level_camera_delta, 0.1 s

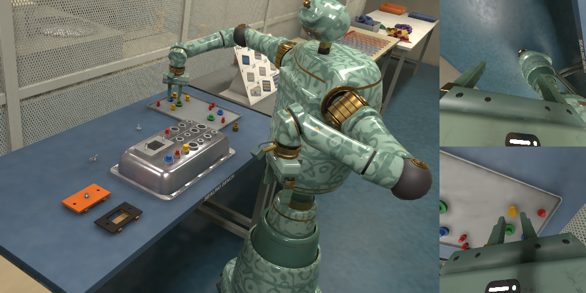R -92 778 1800, 1 100 0, -100 1 -1, 32. L 240 628 928, 0 100 0, -22 0 98, 110. Base. Camera 839, 7 48 87, 99 -15 0

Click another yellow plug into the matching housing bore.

R500509501500500500500 L500500499 B500500500
